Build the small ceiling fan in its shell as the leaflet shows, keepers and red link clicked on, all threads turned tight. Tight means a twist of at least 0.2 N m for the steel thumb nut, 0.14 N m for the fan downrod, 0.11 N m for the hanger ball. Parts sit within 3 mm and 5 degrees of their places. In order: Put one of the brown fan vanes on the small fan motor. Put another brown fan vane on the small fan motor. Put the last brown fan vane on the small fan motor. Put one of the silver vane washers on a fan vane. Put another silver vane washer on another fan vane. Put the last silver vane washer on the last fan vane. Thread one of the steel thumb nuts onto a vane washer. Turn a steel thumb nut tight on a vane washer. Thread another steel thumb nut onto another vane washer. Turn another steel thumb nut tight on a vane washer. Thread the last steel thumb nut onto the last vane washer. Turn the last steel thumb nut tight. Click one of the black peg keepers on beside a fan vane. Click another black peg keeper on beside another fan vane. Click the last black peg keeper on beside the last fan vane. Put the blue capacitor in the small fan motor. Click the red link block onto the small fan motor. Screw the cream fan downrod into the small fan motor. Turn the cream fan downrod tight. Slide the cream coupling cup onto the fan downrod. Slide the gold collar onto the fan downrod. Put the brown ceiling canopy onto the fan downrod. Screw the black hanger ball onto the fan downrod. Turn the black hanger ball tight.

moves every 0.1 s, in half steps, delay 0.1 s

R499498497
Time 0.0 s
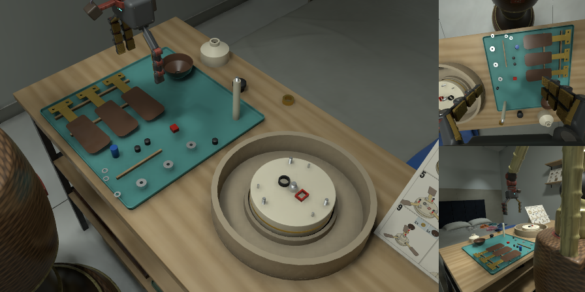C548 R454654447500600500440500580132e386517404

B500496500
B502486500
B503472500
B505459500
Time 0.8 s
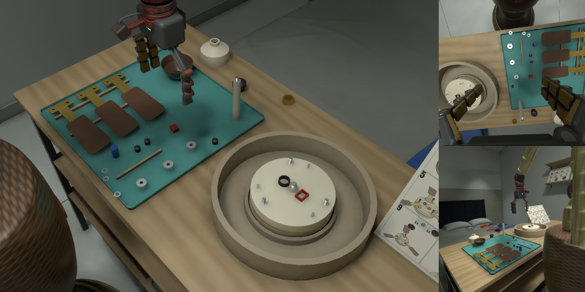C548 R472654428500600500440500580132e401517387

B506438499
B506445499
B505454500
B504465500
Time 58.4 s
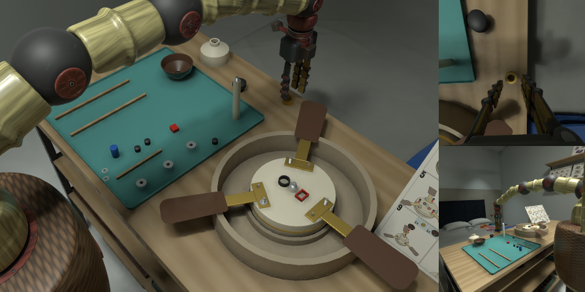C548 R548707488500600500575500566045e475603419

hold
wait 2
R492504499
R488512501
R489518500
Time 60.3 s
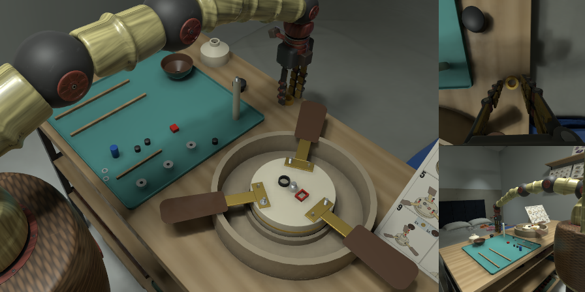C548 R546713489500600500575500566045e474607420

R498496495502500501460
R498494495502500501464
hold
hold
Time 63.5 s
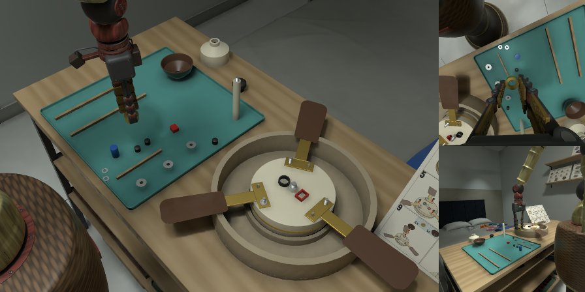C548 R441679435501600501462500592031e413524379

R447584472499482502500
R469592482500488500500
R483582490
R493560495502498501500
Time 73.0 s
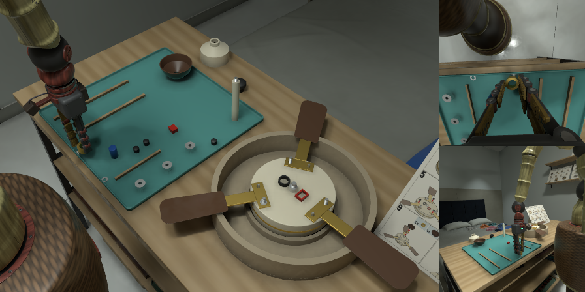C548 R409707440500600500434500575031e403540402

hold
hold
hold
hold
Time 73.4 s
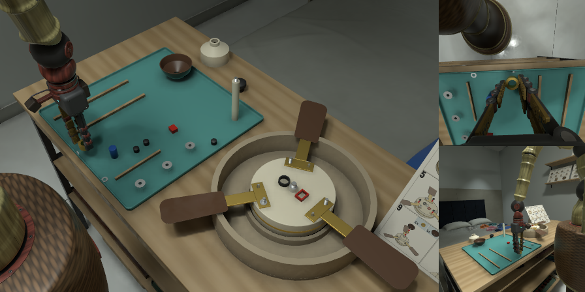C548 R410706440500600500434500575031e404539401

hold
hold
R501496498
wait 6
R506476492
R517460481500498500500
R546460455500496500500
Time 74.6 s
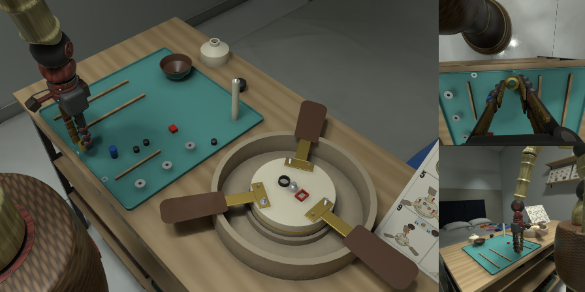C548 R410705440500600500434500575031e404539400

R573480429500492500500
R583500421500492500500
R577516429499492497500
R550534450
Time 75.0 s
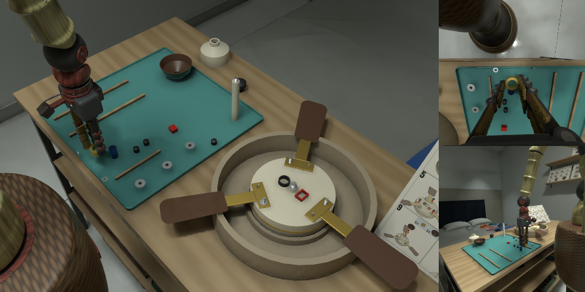C548 R422701428499600501430498572031e411534391

R525544474
R507542490499498497500
R502532496
R502520496
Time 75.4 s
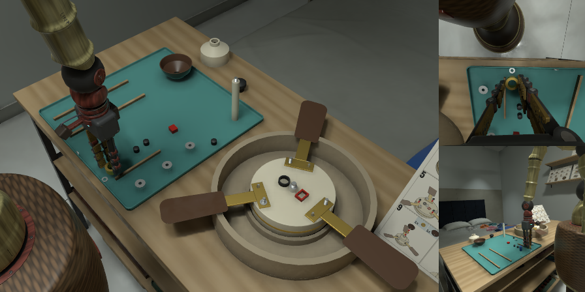C548 R429709422500600500429500570031e417539394

R502512496
hold
R499502497
hold
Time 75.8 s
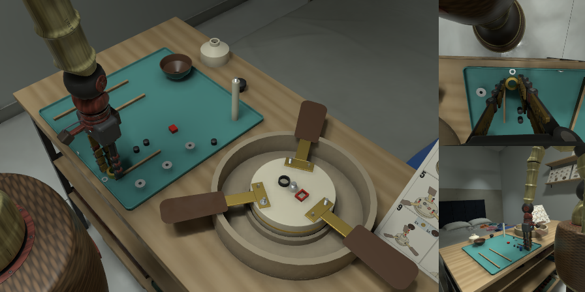C548 R430712422500600500428500570031e418541396

hold
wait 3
R496500498
R496498498
R493496497
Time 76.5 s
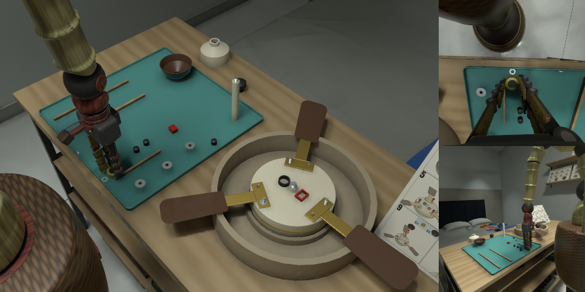C548 R430712422500600500428501570031e418541397

R493496495
R492498492
R493498490
hold
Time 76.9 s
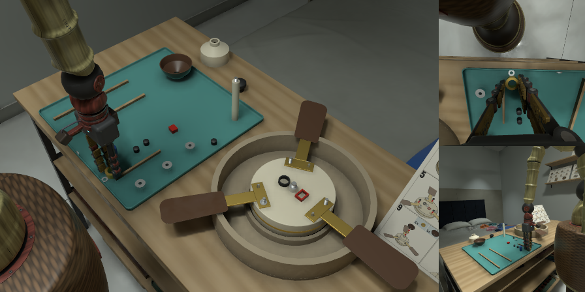C548 R428712422500600500428500570031e418541396

R496496494
R497494497
R498492495
R496488494
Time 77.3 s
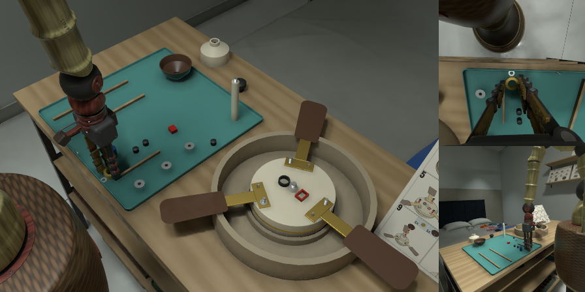C548 R428712421500600500428500570031e417541396

R494486493
R492486492
R491488490
R491492490
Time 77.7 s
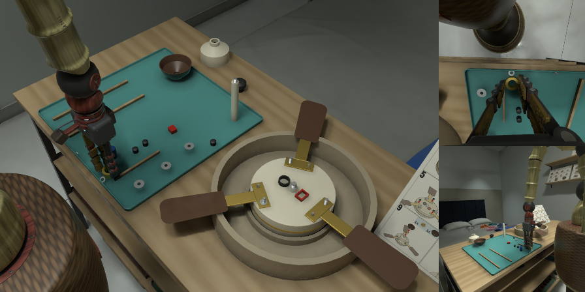C548 R427709421500600500428500570031e416539394

R491496490
R493500490
R496502494
R499500497
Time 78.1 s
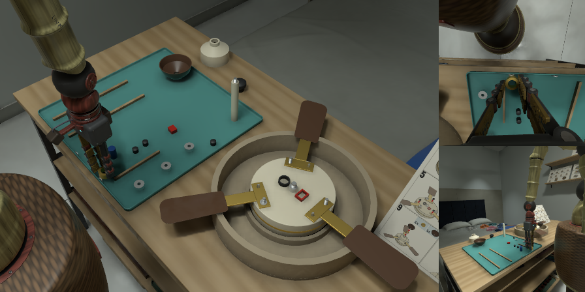C548 R426708419500600500428500570031e415538393

R501498498
R501494498
R501490498
R505484502
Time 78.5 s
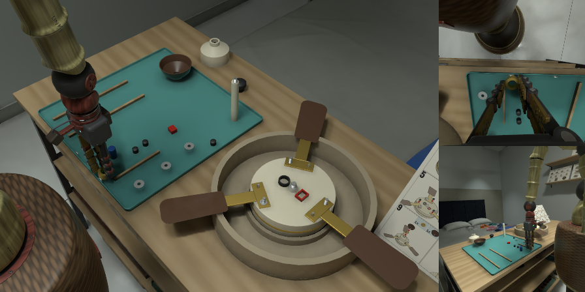C548 R426708419500600500428500570031e415538393

R508482506
R507488505
hold
hold
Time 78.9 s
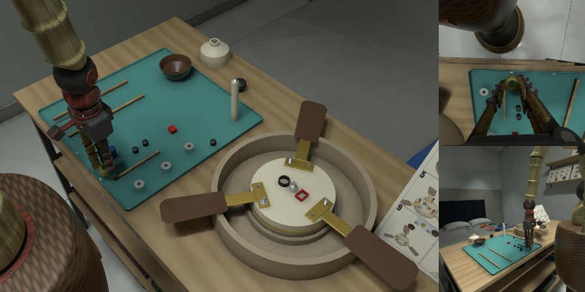C548 R427706420500600500428500570031e415536392

hold
hold
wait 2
R501474507
R502454525
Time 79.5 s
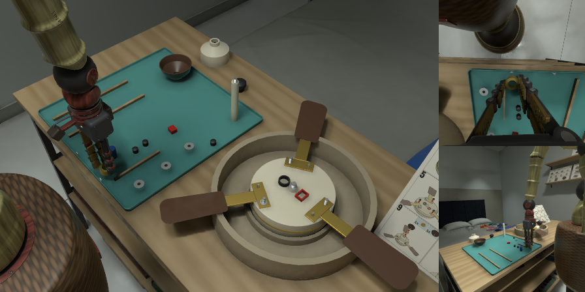C548 R427706420500600500428500570031e415537392

R507454569
R512472608
R513496624
R511516610
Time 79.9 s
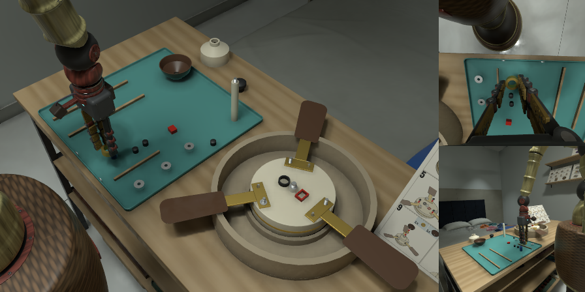C548 R428699433500600500428501570031e413534393

R506538570
R503548534
R501546507
R500534500
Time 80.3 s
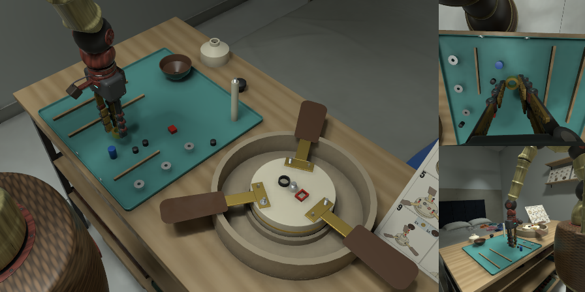C548 R430706450500600499428501570031e415543405

R501520498
R501510498
hold
hold
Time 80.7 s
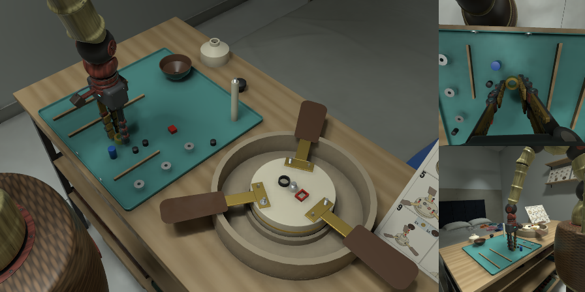C548 R430712450500600500428500570031e416547408

hold
R500498496500500500512
hold
hold
hold
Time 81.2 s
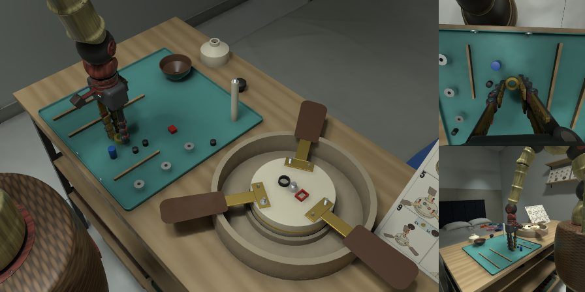C548 R430712450500600500428500570032e416547408

hold
hold
hold
hold
R499476497
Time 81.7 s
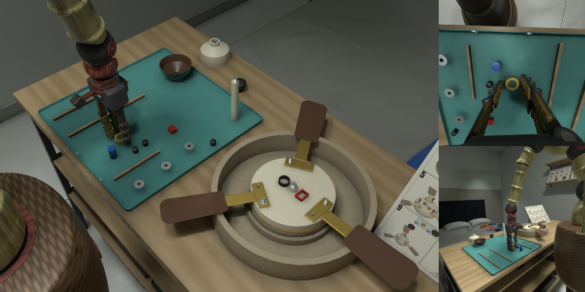C548 R430712450500600500428500570043e416547408

R495456496500494500500
R481444489500468500500
R461450479500442500500
R450472476500422500500
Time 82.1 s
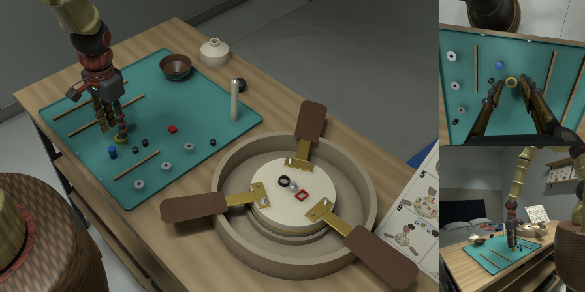C548 R428704449500600500419500559043e414542404

R444494473500412500500
R443506471497408501500
R444506473500408500500
R445504471500408500500
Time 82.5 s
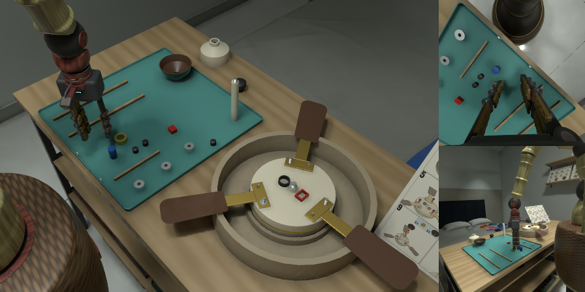C548 R416703444500600500400500500043e407538401

R445504471500410500500
R452506475499422502500
R461508480499436502500
R477514488499462502500
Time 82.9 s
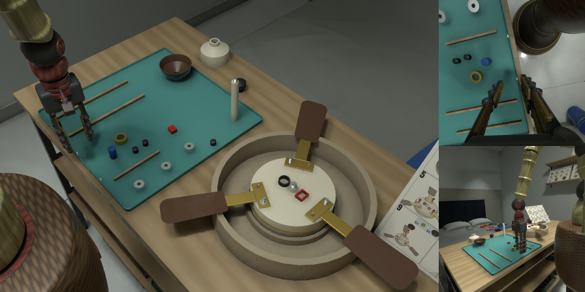C548 R406705439500600500418500443043e401538400

R491520492500484500500
R500516496
hold
hold
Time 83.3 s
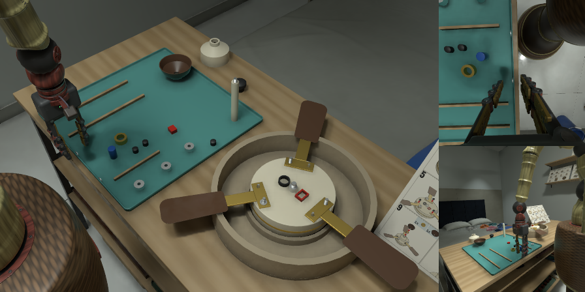C548 R404708438501600500425500434043e400540402

hold
R499496497
hold
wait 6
R499508497502500501468
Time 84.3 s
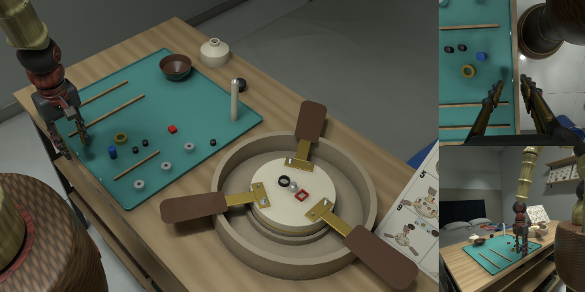C548 R404708438500600500425500434043e400540402

R500518496
R500520496
R501514498500500500500
R499506497
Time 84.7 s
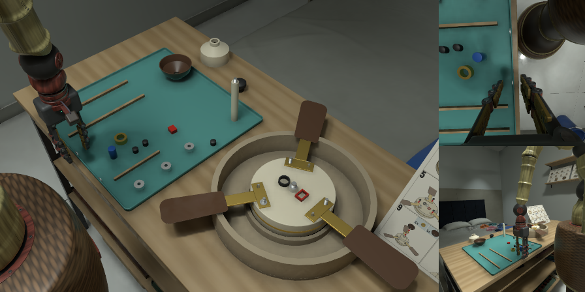C548 R404712438500600500425500434042e400542404

hold
hold
hold
hold
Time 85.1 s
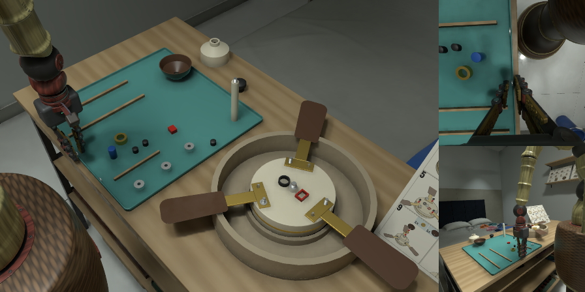C548 R403712438500600500425500434012e400543405

hold
R501496498500500500489
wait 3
R499498497
hold
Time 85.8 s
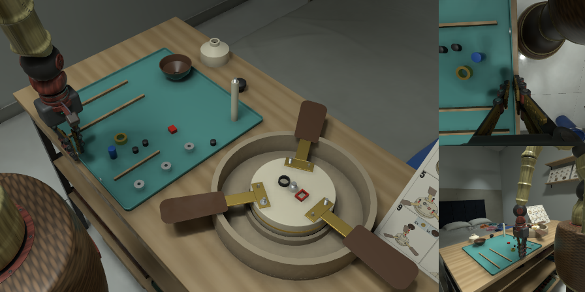C548 R403712437500600500425500434009e400543405

hold
hold
hold
hold
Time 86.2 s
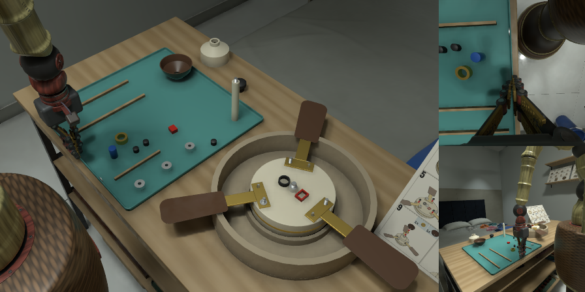C548 R404712438500600500425500434001e400543405

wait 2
R498480499
R497462507
R487462540
R476476575
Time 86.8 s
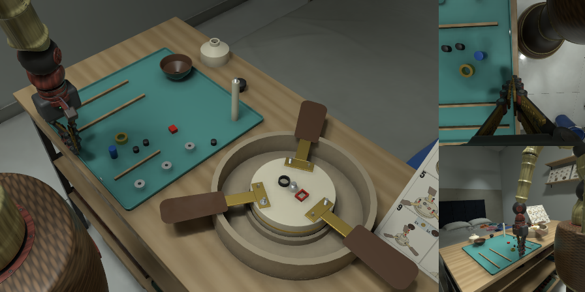C548 R403708439500600500425500434001e400541403

R471490586
R475496576
R484504546
R494510519
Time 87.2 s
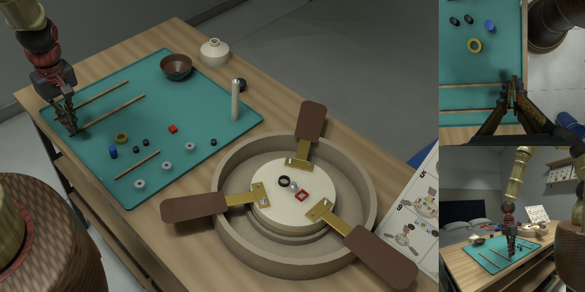C548 R398707456500600499425500434001e397543408

R497508501
R499502497
hold
hold
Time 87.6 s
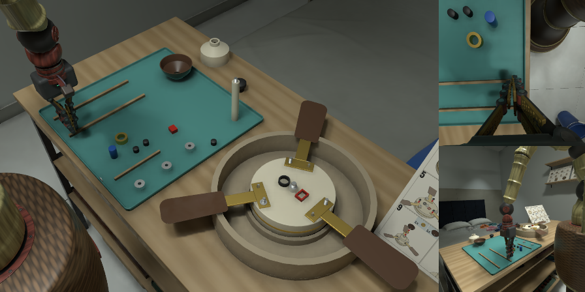C548 R397709457500600500425500434001e396545410

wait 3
R500500500
R501502503
R501504503
R500504500
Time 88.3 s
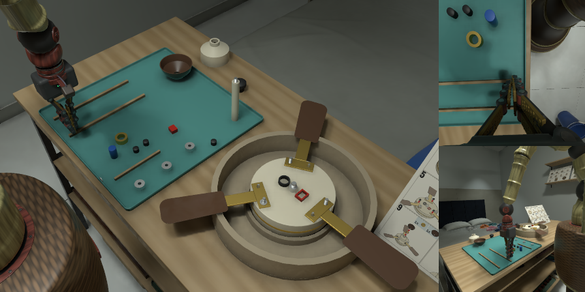C548 R398709457500600500425500434001e396545411

hold
hold
hold
hold
R500496496
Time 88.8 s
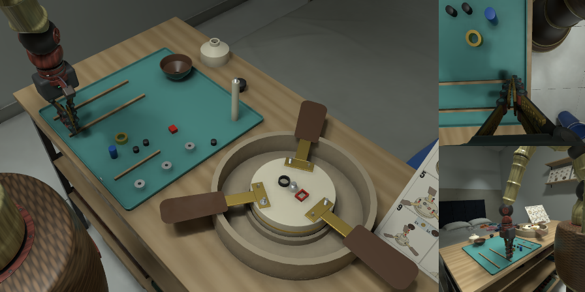C548 R398710458500600500425500434001e396546412

hold
hold
hold
R499498497500500500510
R499498497500500500507
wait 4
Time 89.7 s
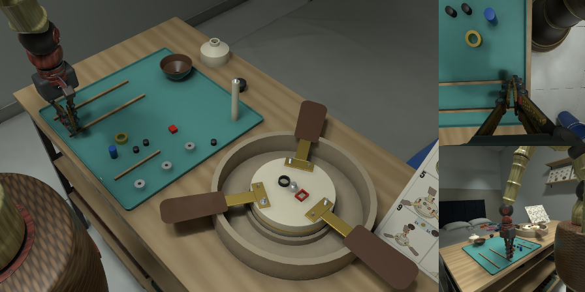C548 R398710457500600500425500434007e396546412

hold
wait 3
R504496500
R507496503
R510496507
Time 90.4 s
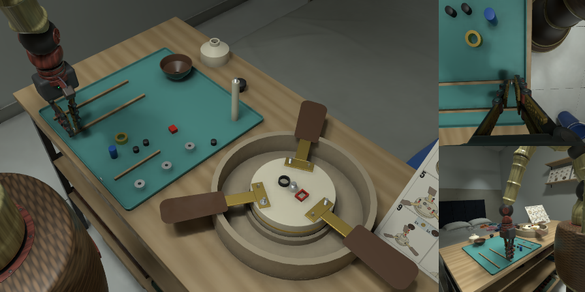C548 R398710458500600500425500434013e396546412

R511496509500496500500
R507492505500484500500
R502488501502466501500
R498488495502440501500
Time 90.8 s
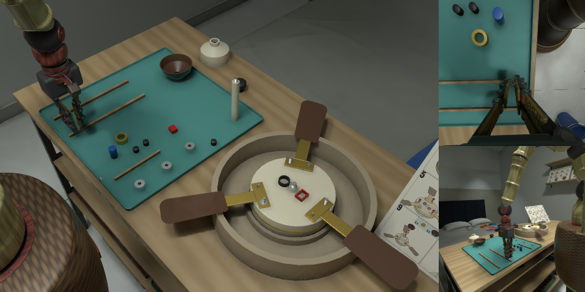C548 R400710459500600499428499431013e398546412

R498492495501416498500
R498496495501404498500
R499496497500400500500
R499496497500398500500
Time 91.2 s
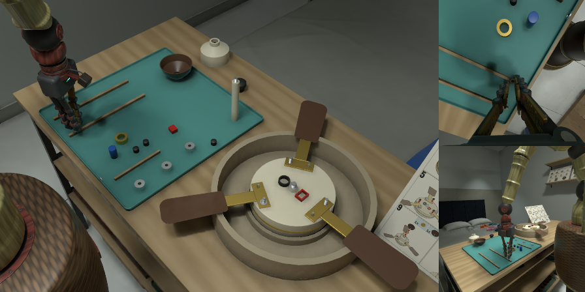C548 R399709459500600500474500403013e397545411

R499496497500400500500
R498496495500410500500
R498496495500424500500
R499496497501446498500
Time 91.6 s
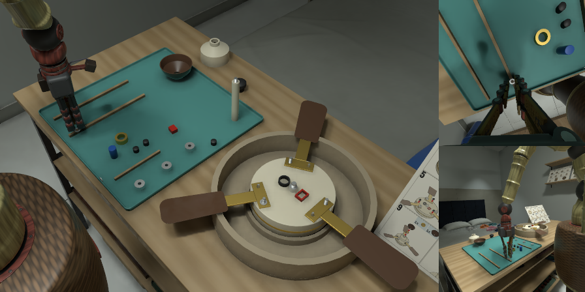C548 R399709459500600500542500409013e397545411

R499496497501464498500
R499496497500482500500
hold
hold
